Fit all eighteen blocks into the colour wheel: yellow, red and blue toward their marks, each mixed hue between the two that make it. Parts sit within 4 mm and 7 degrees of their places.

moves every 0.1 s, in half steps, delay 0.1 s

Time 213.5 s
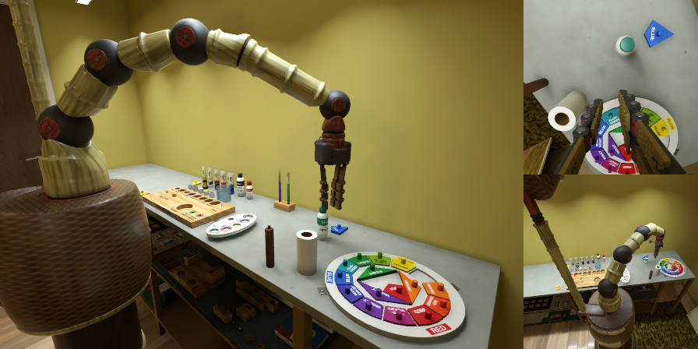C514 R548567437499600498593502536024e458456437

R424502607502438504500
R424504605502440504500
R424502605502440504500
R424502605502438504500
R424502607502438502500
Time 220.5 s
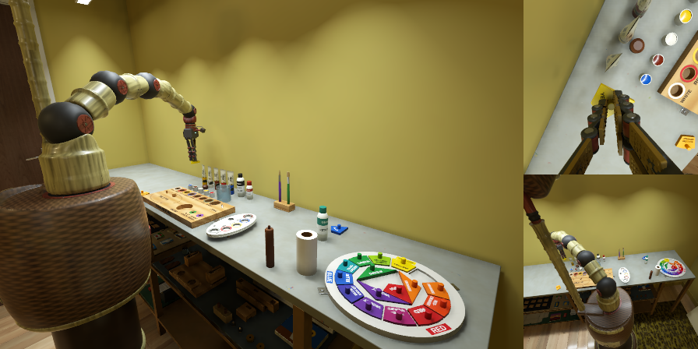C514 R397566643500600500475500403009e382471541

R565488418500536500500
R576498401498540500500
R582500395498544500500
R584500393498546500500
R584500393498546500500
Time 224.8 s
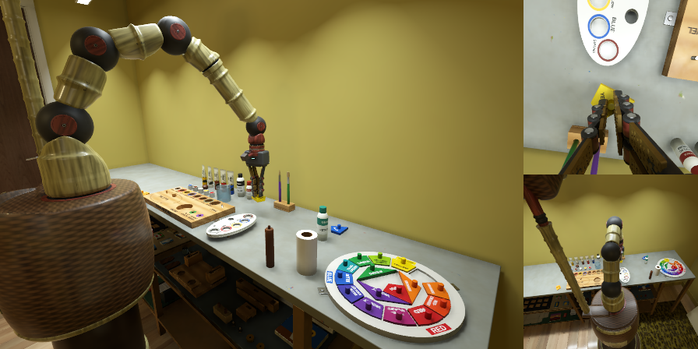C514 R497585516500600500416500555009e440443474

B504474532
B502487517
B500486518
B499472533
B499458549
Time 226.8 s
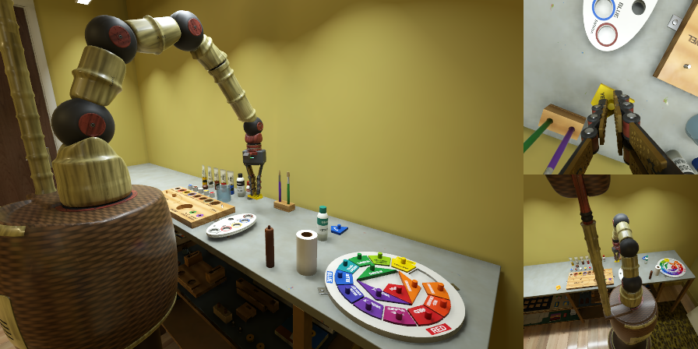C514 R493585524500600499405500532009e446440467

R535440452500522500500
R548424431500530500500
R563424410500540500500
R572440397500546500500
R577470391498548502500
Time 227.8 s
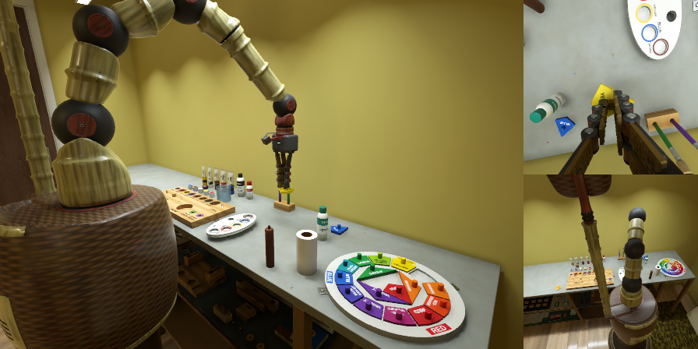C514 R523566481499600500447500585009e454429442

R577502391500548498500
R577502391498548498500
R577504391498550500500
R576506393498550500500
R576504393500548500500
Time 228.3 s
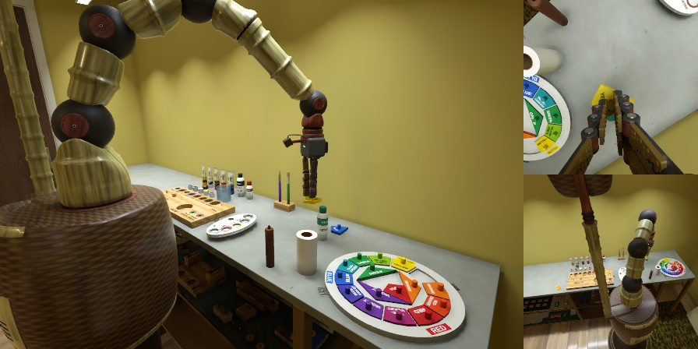C514 R542566454499600500488500599009e465433430

R576502393500548498500
R575504391500548498500
R577506391498548498500
R578514393498548500500
R576528393498548500500
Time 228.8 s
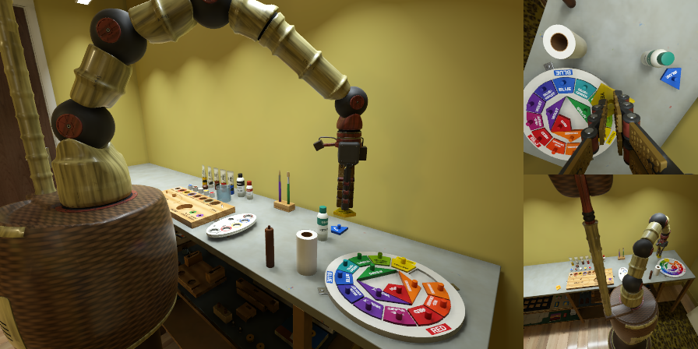C514 R562567426500600501530499595009e476440417

R576554393498548498500
R574578397500546498500
R563594412500540498500
R552592429498532498500
R533574454498522498500
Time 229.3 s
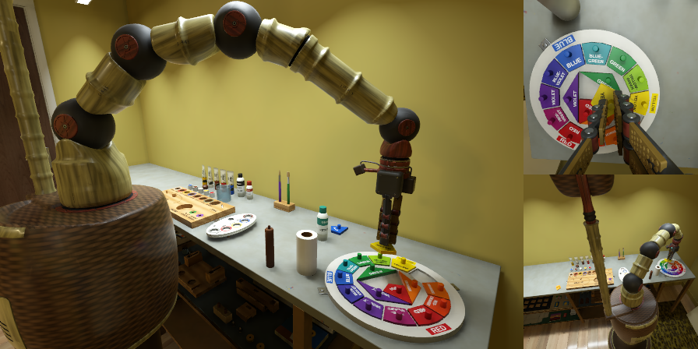C514 R579583401499600501565500576009e491460404

R518552475498512498500
R507528490
R502512496500500498500
hold
hold
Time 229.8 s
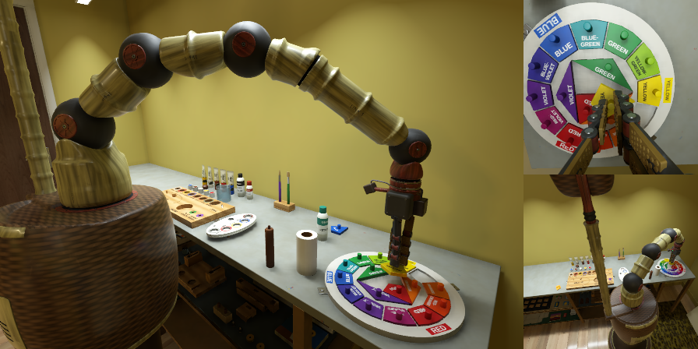C514 R583592396500600500571500571009e495471400

hold
hold
R502504498
R502504496
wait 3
R500512502
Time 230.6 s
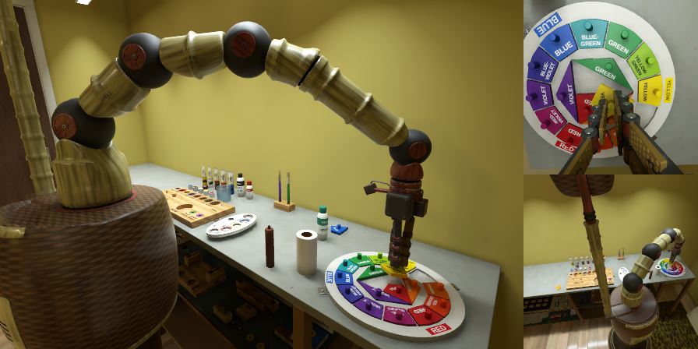C514 R583592396500600500571500571009e495471400

R498524506502498498500
R498532506
R500530500
R500526498
R502522498
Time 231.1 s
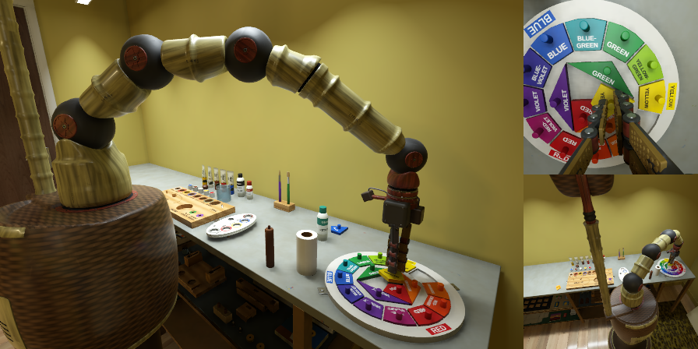C514 R582598397501600501570499572009e496473401

R502518498
R502514498
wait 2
R500504498500500500510
R500504498500500500506
hold
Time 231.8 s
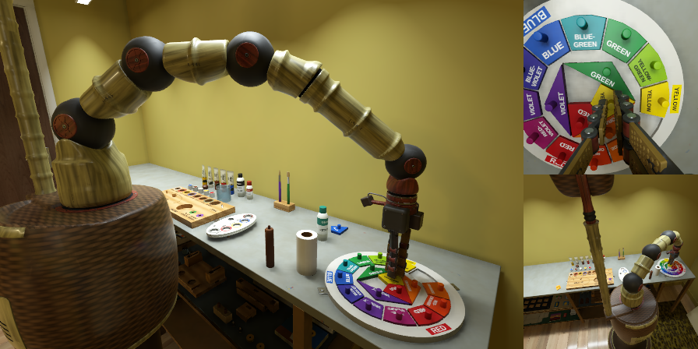C514 R582600397501600501570499572009e496476401

hold
hold
R502504496
R502500496500500500509
R502486498
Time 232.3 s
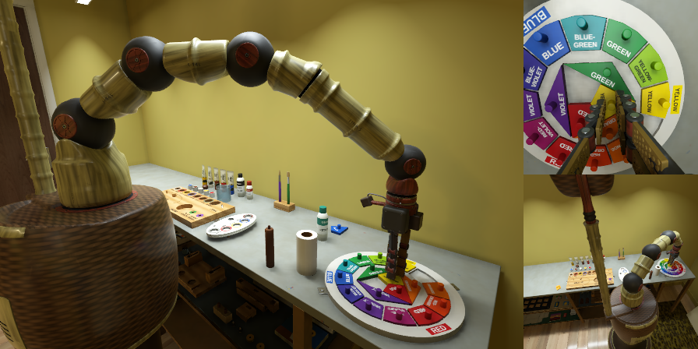C514 R582601397501600501570499572015e496476401

R500466506
R497452524
R493450549500502502500
R487466579500504502500
R482486605500504500500
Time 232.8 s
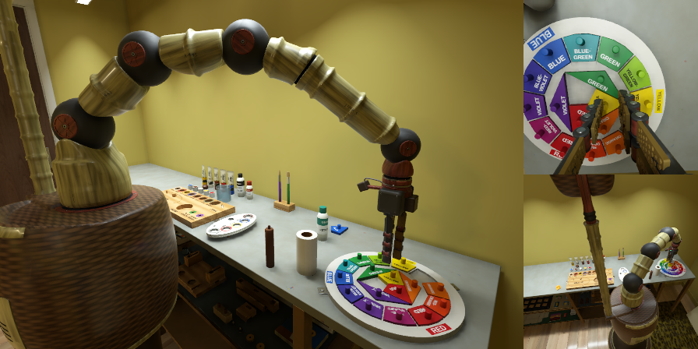C514 R581592402501600501570499571024e494469404

R477502622500504500500
R478502628500504502500
R478502628500504502500
R478502628500506502500
R476502628
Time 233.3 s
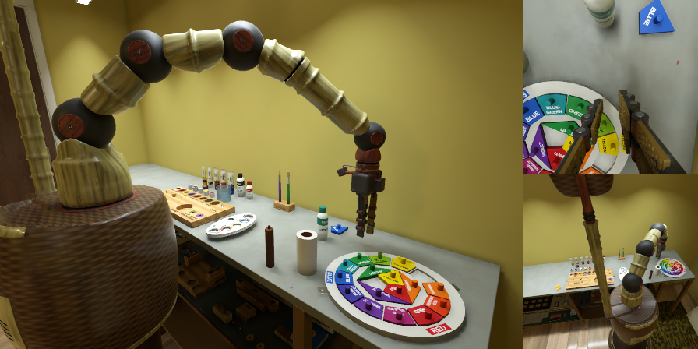C514 R576590434501600500573500568024e491464420

R478502626502504500500
R479510616502504500500
R482520597502504500500
R486532569
R492536541502502500500
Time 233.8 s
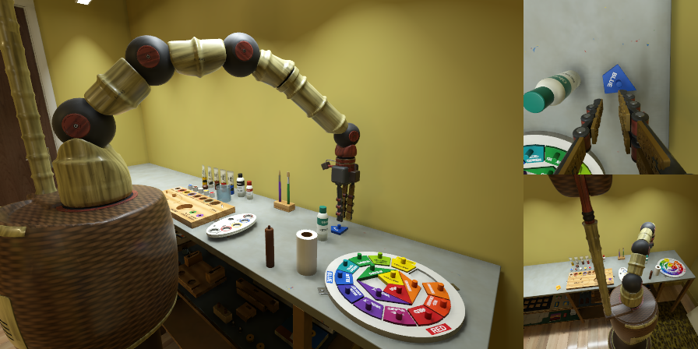C514 R570592467500600499576500565024e489465437

R497526516
R500512502
hold
hold
hold
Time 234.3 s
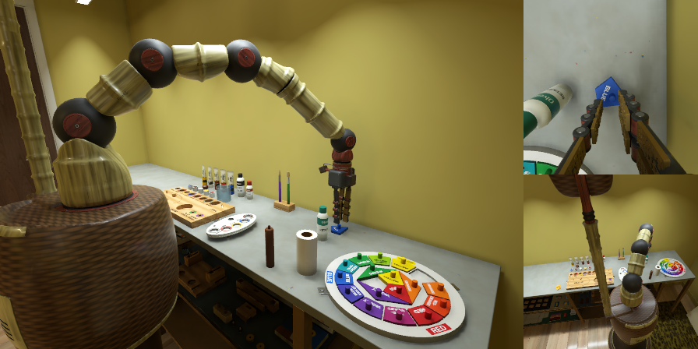C514 R570596471500600500576500565024e489469440

hold
R500518500
R500532502
R498538500500500502500
R502530500500500502476
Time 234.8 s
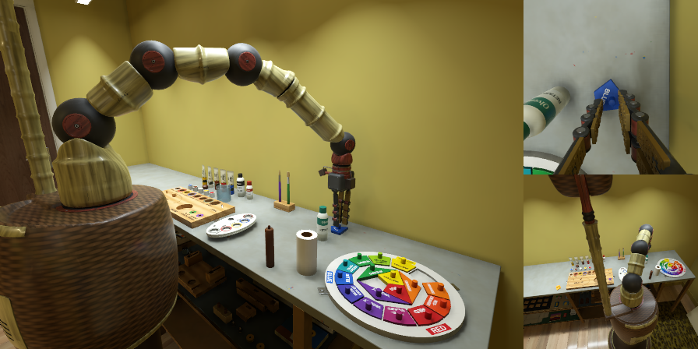C514 R570600471500600500576500565024e490471441

R502518498502500500500
hold
hold
hold
hold
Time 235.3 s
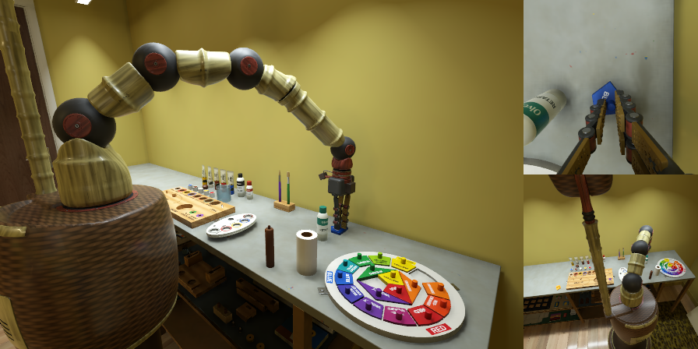C514 R570603471500600501576500565011e491473441

hold
hold
R500500496
R500484494500498500500
R503464490500492500500
